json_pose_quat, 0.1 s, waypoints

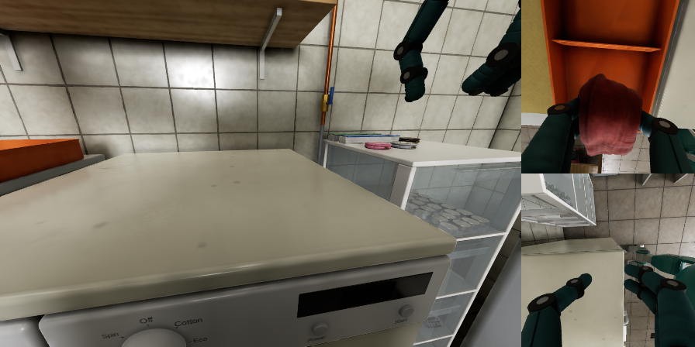R 351 -238 154, 0 0 -100, -100 1 0, 45, tips 0 -32 146, 12 31 147, -12 30 146. L 447 515 128, 1 -1 -100, 1 -100 1, 16, tips 0 21 146, 12 -12 146, -12 -12 147. Base. Head -10 18. Camera 190 -16 119, 94 -16 -31, -17 -99 0
{"right": {"position": [0.351, -0.238, 0.154], "rotation": [0.002, 0.705, -0.709, 0.000], "gripper": 0.045, "thumb": [0.000, -0.032, 0.146], "index": [0.012, 0.031, 0.147], "middle": [-0.012, 0.030, 0.146]}, "left": {"position": [0.447, 0.515, 0.128], "rotation": [0.004, 1.000, 0.007, 0.004], "gripper": 0.016, "thumb": [0.000, 0.021, 0.146], "index": [0.012, -0.012, 0.146], "middle": [-0.012, -0.012, 0.147]}, "base": [0.000, 0.000, 0.000], "head": [-0.173, 0.313]}

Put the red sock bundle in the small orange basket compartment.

{"right": {"rotation": [0.002, 0.705, -0.709, 0.003], "gripper": 0.046, "index": [0.012, 0.030, 0.147]}, "left": {"position": [0.446, 0.515, 0.125], "gripper": 0.015, "middle": [-0.012, -0.011, 0.146]}, "head": [-0.167, 0.302]}
